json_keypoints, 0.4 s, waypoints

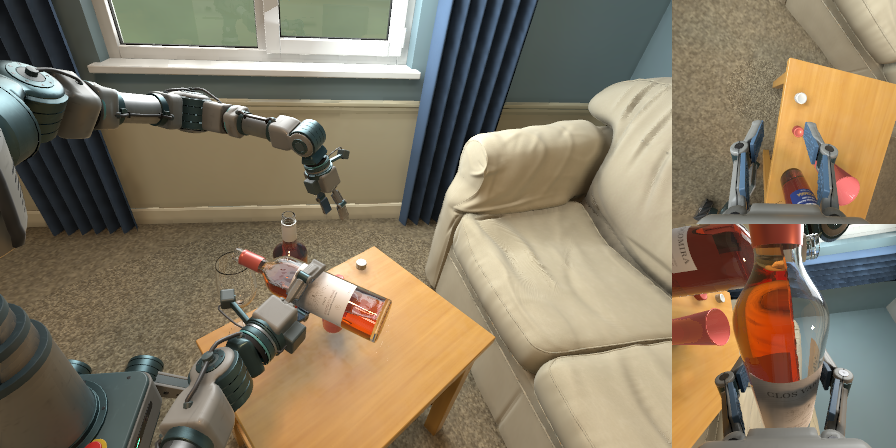R 542 56 728, 62 79 -1, 7 -4 100, 72. L 610 379 662, 33 3 -94, 64 -75 19, 52. Camera 517 -371 1174, 10 80 -59, 99 -10 4
{"right": {"points": [468.4, -38.8, 729.3, 539.1, 57.6, 682.0, 545.6, 53.7, 774.0]}, "left": {"points": [570.9, 374.5, 775.4, 633.0, 351.8, 669.1, 587.4, 405.2, 655.1]}}

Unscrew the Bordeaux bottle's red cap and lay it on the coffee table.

{"right": {"points": [468.9, -39.5, 735.6, 541.5, 55.9, 694.0, 544.2, 54.1, 776.4]}, "left": {"points": [570.3, 374.5, 775.8, 632.5, 351.8, 669.5, 586.9, 405.2, 655.5]}}
